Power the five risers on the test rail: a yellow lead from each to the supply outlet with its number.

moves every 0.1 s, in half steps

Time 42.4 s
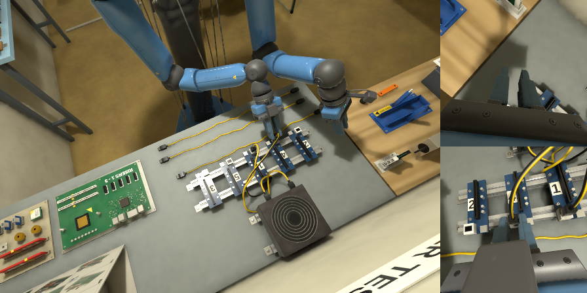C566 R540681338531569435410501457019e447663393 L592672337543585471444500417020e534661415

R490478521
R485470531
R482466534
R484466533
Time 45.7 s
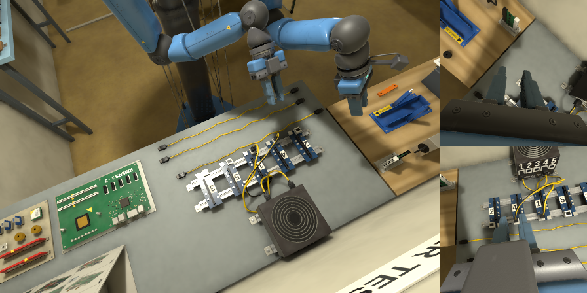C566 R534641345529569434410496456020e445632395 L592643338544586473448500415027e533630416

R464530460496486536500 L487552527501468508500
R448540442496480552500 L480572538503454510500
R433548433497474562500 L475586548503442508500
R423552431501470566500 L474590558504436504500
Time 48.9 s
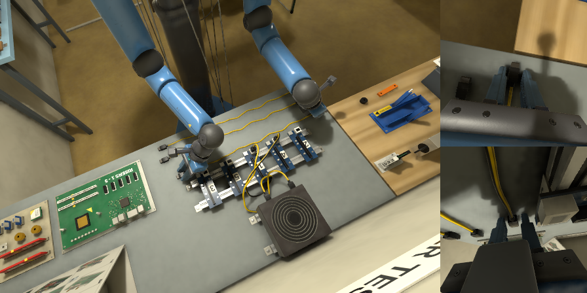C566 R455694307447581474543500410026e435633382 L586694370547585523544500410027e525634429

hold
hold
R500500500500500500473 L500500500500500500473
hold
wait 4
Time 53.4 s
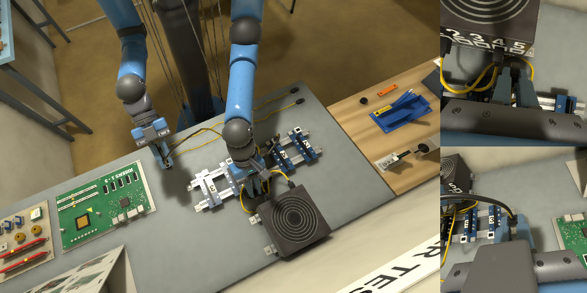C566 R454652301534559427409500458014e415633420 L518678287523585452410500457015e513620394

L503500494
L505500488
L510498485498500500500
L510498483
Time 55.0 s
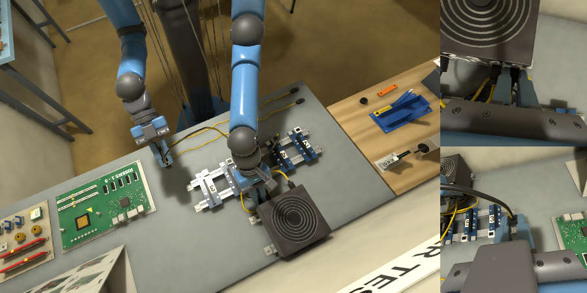C566 R454652302534559427409500458014e415633420 L521678280523585452409500458015e514615386

L500502500
L500502502
L500502504
hold
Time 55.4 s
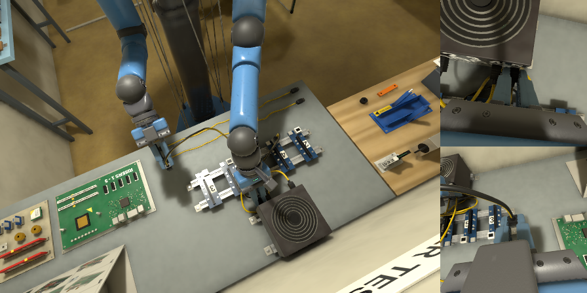C566 R454652301534559427409500458014e415633420 L521678280523584451409500458015e514616387

hold
hold
L500502502502500500510
L500502504502500500505
hold
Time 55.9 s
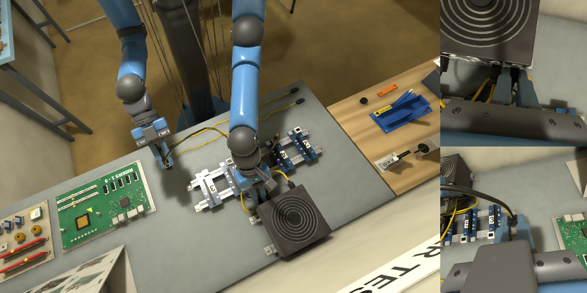C566 R454652301534559427409500458014e415633420 L521679280523585452409500458020e514616387

hold
hold
hold
L500498500
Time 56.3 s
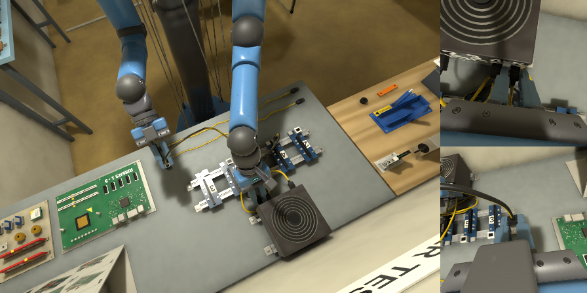C566 R454652301534559427409500458014e415633420 L521679281523585452409500458020e514616388

hold
hold
L498492504
R502500502 L495482510
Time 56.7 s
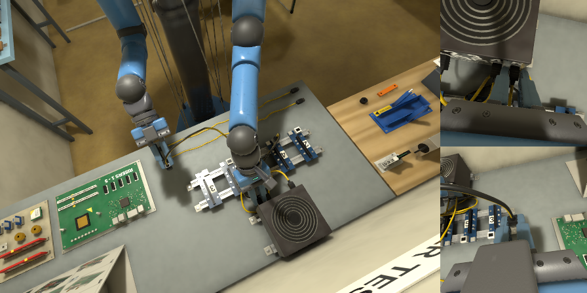C566 R454652301534559427409500458014e415633420 L521677281523585452409500458020e514616388

R513502505 L492468519
R527508511502502500500 L491454529500498500500
R550516519506502501500 L498448542500492502500
R573524528508502501500 L508446555502484502500
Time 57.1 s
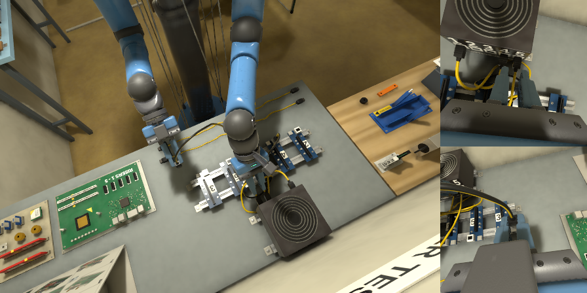C566 R463655304533561428409501459014e412633419 L520667289524585453411499454020e513621395

R587528533506502503500 L525452571506472505500
R593528534504502502500 L539458585506462505500
R595530534 L548472594506456505500
R595530532500500500500 L552488598506454505500
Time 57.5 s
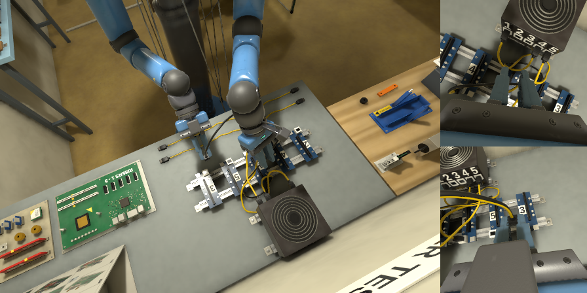C566 R483662312531563429408500460014e409634411 L528659308532588464428498431020e515627405

R585534529496498498500 L555502604506452503500
R572538526494496497500 L557510609506450503500
R546542517494496497500 L557512611504450500500
R523542509496496498500 L557514611504450500500
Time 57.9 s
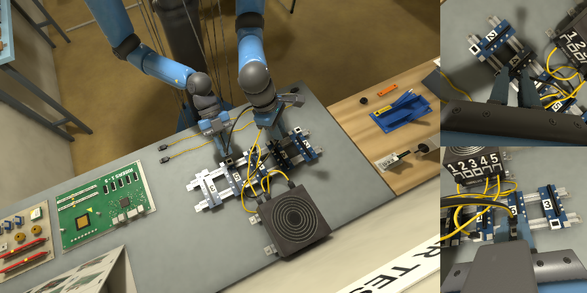C566 R497671316533560427409500458014e412635405 L540661332541589480458499409020e517632418

R510532505498496498500 L557514611504448498500
R502520502498498498500 L555514610502448498500
L553518606502448496500
L552526602503450494500
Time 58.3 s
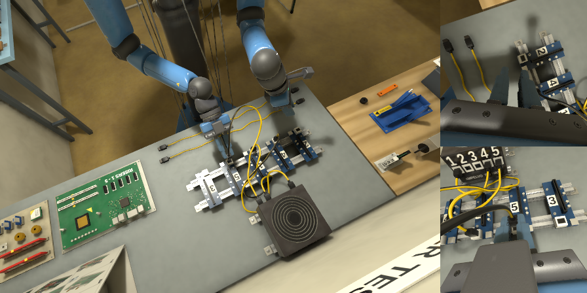C566 R498674317535558427410500457014e412635405 L552665356546589499495501400020e519635431

R500500500 L548542596501450494500
L543554587501452494500
L538560576501454492500
L531562568501458492500
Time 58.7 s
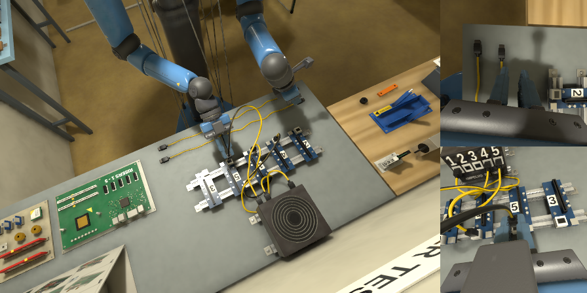C566 R498675317535559427410500457014e412635405 L561677374548586516531500405020e519636442

L523548551501470494500
L513528532500482496500
L507512513500490498500
hold
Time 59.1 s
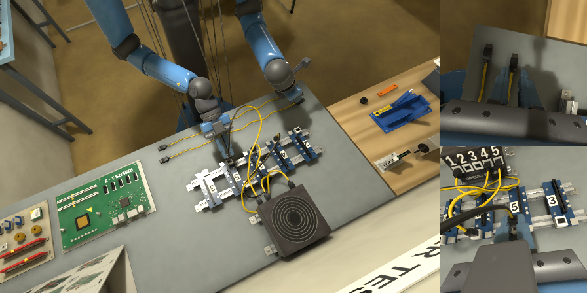C566 R498674317535559427410500457014e412635405 L564683380548585523543500410020e518636445

hold
L498498500
R500500500
R500506500
R500512500 L500500500
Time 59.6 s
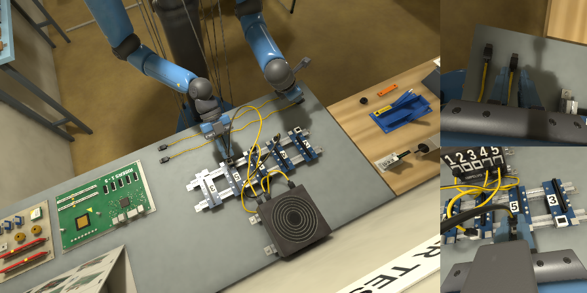C566 R498676317535559427410500457014e412635405 L564682380548585523543500410020e518636445

R500516500
R500518500
R500518500
R500514500
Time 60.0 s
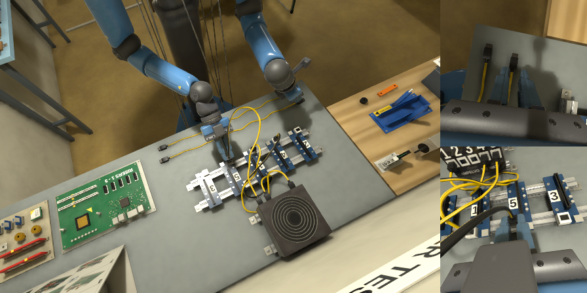C566 R498679317535559427410500457014e412635405 L564683380548585523543500410020e518636445

R500514500
R500518500502500500500
R500522500504500502500
R500526498
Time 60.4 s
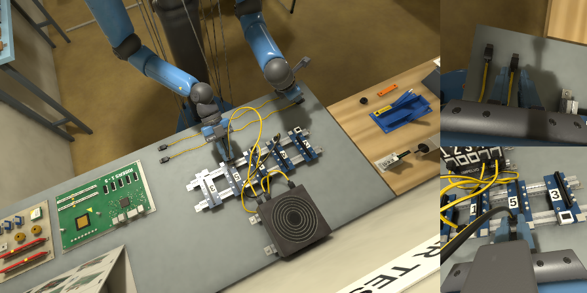C566 R498681317535558426410500457014e412635404 L563682381548585522543500410020e518636445

R500530498506500503500
R500532498508500503500
hold
hold
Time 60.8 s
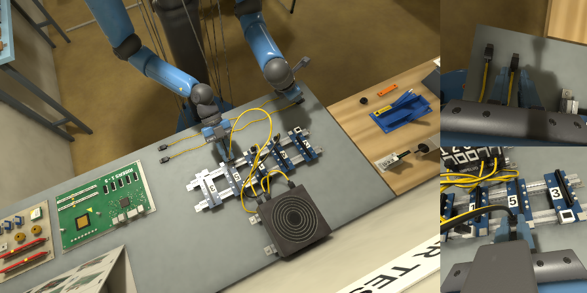C566 R498682317535558426410500457014e413635404 L563682381548585522543500410020e518636445

R500516498504500502500
R498508500502500502500
R500502500
R500496500
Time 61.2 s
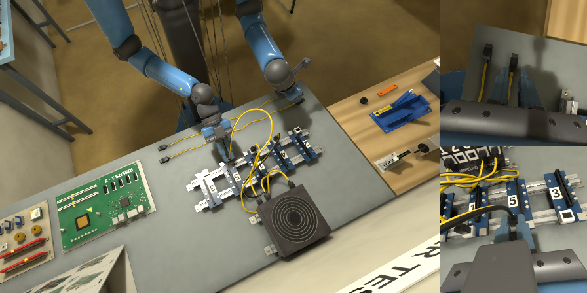C566 R498682317535559427410500457014e412635404 L564683380548585523543500410020e518636445

hold
hold
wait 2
R500500500500500500500
hold
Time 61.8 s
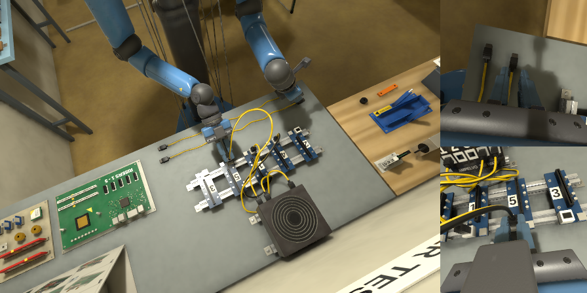C566 R498682317535559427410500457014e413635404 L564682380548585523543500410020e518636445

hold
hold
R500500500500500500510
R500500500500500500505
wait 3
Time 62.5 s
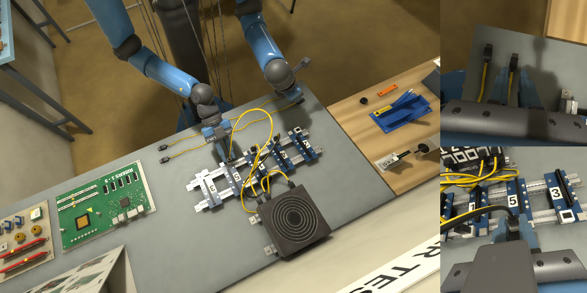C566 R498682317535559427410500457024e413635404 L564683380548585523543500410020e518636445

hold
hold
hold
R495492508
R492484515498500500500
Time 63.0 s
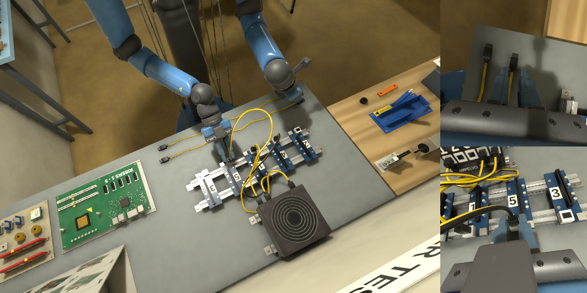C566 R498681317535559427410500457019e412635405 L564683380548585523543500410020e518636445

R487476525
R482470534
R478462538499500508500
R475458531498496520500
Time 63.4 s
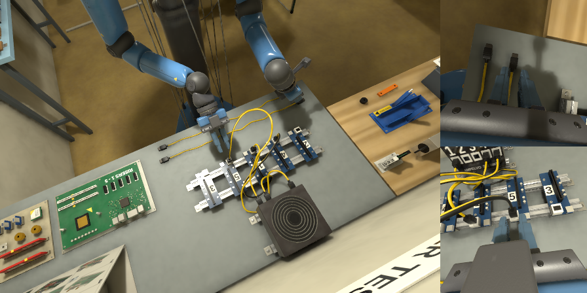C566 R494675324533559427410498457019e406634408 L564683380548585523543500410020e518636445

R472452519496492536500
R471448509497488550500
R470448503498486558500
R466452498502484561500
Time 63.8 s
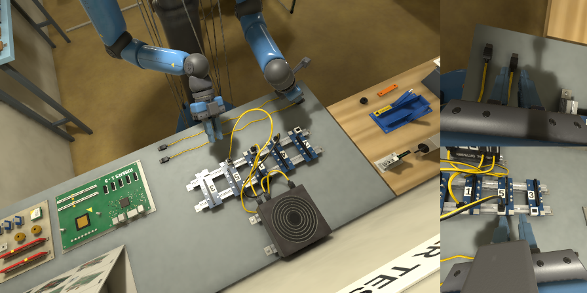C566 R487663327518566427420467450019e406635406 L564683380548585523543500410020e518636445

R458464496503482563500
R450478495505482563500
R440494496512482562500
R434508495516480560500
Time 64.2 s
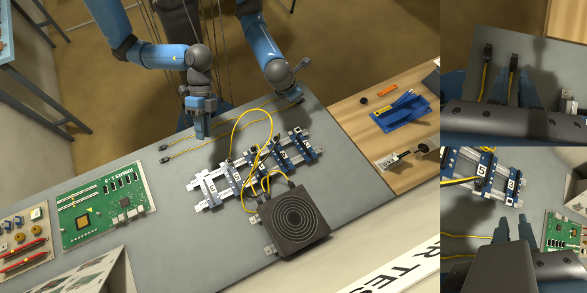C566 R476658326495573432451439438019e412635404 L564683380548585523543500410020e518636445

R432516495518480558500
R432516497520480556500
R436520497524480555500
R440526498529478553500
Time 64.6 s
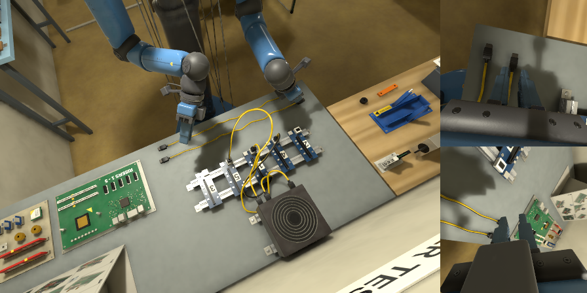C566 R461662325472576441491437423019e413635404 L564683380548585523543500410020e518636445

R448534498531478550500
R458544502535480548500
R466552502537480546500
R472554503540480542500
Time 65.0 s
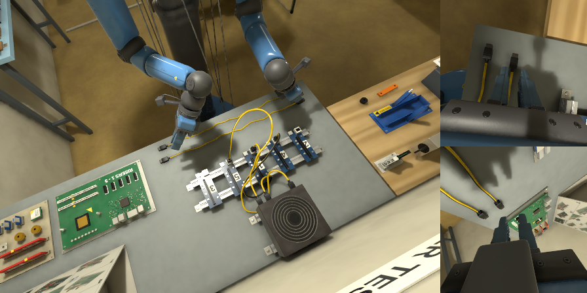C566 R451672325452576456524463410019e417636401 L564683380548585523543500410020e518636445

R474552503540482536500
R478546502537484530500
R484532502526488521500
R490518503517492514500
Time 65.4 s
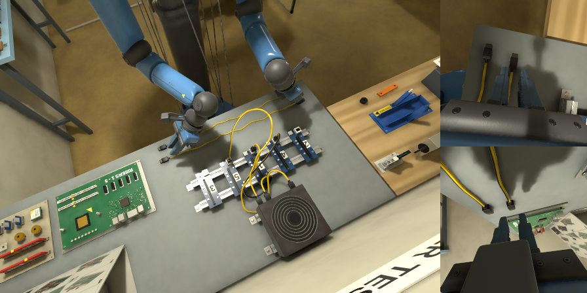C566 R446682326439573469540495409019e422636397 L564683380548585523543500410020e518636445

R496508502507496507500
hold
R500500500
hold
R498502500500500500507 L500502500500500500507
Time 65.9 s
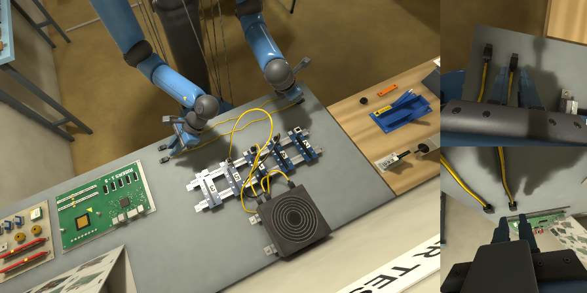C566 R446683326437572470542499409019e423636397 L564683380548585523543500410020e518636445

R494508497 L504508502
R487514495 L510518505500502500500
R479524490 L515528508
R473532487500502500500 L519536510
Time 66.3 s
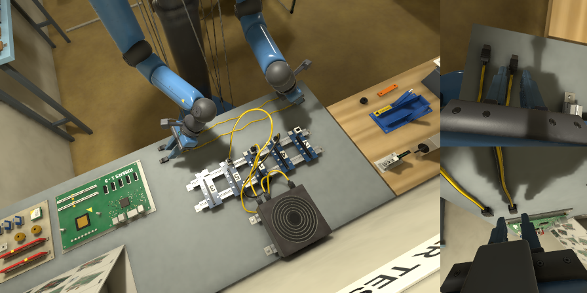C566 R443687325437572470542499409026e422636397 L566687381548585522542500409027e518636445

R473532487 L519534508
R477526490 L517528508
R485518492 L512520505
R488512495 L508514505
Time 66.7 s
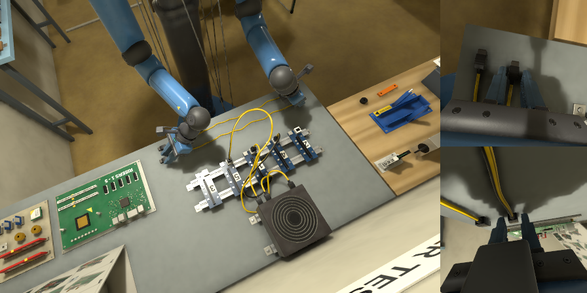C566 R438693322437572471541500409026e422636397 L569693383548585522542500409027e518636446

hold
hold
R500500500 L500500500
hold
R500500500502500500473 L500500500500500500473
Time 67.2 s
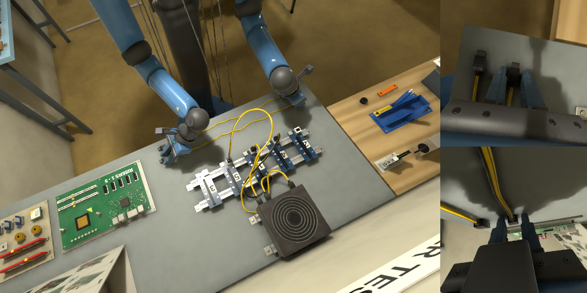C566 R437693322437572471541499409026e422636397 L570694383548585522542500409027e518636446

hold
hold
hold
hold
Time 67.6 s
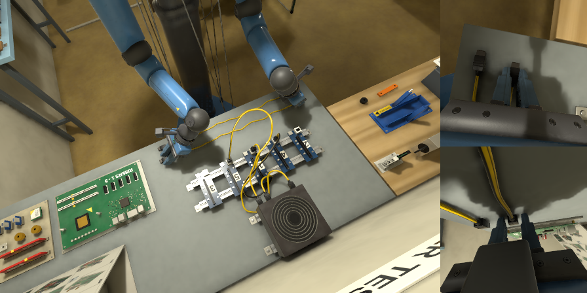C566 R437693322437572471541500409026e422636397 L570694383548585522542500409015e518636446

hold
hold
hold
hold
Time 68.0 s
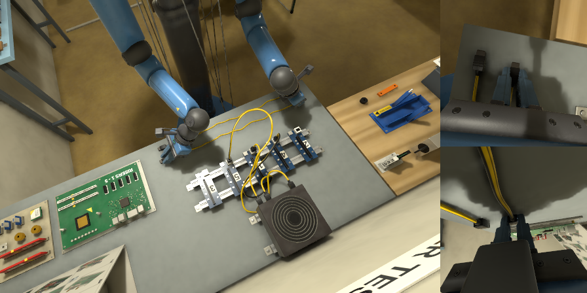C566 R437693322437572471541500409014e422636397 L570694383548585522542500409015e518636446

hold
R500488502 L498488502
R497476506498500498500 L496474504500502500500
R496458516494502495500 L490456515500504500500
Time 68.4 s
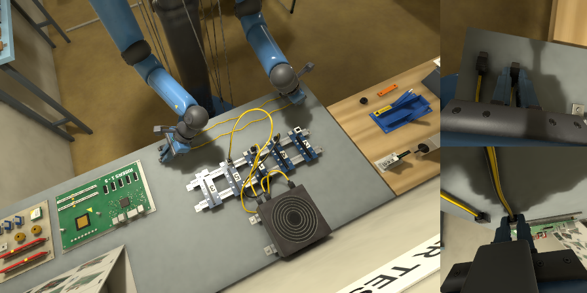C566 R437690323438573471541499409014e421636398 L569690384548585521541500409015e517636447

R493442527491506489500 L483442526502508500500
R490434539484510478500 L476432536502518502500
R491428545475516469500 L471424541500526504500
R498416538470522461500 L473412531499530506500
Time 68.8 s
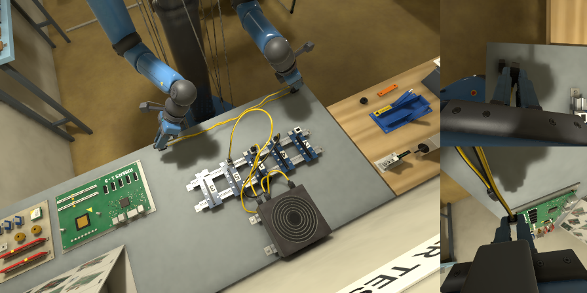C566 R435674331449579465530478407014e412635408 L564674391549586514527501404015e514635458

R505406525471526453500 L476402514501534506500
R515402510471528451500 L483398494502536504500
R526406497473530451500 L484402476500538502500
R540426482475532449500 L481426450498538502500
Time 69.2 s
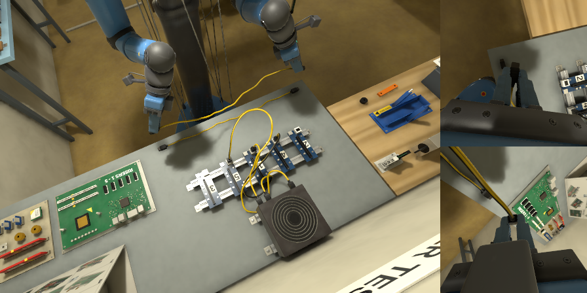C566 R440653333473585456496453412014e407634414 L559652389548588500498500400015e514634461

R556450466477532447500 L476454423498536502500
R574476450482530446500 L470478400500536502500
R585496439484530446500 L466496386502536504500
R583516438486532446500 L465504380502534504500
